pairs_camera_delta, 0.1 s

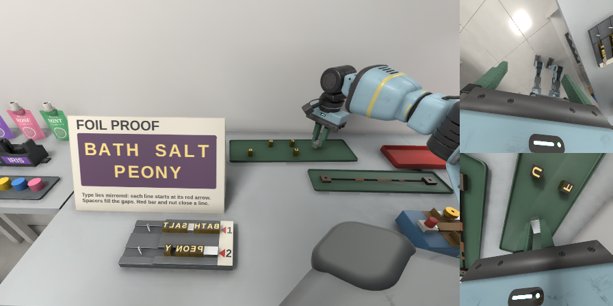R 300 -41 717, -1 79 61, -58 -50 64, 16. L -316 133 58, 0 79 61, 76 -40 51, 110. Base. Head -40 38. Camera 1247, 0 -79 -61

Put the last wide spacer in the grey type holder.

R: position x=-6 y=-12 z=-21 rotation rx=+0.0 ry=+0.4 rz=+0.3 grip=-16 | L: position x=+0 y=+0 z=+0 | base forward=+0 left=+0 turn_left=+0.0 | head pan=+0.1 tilt=+0.0
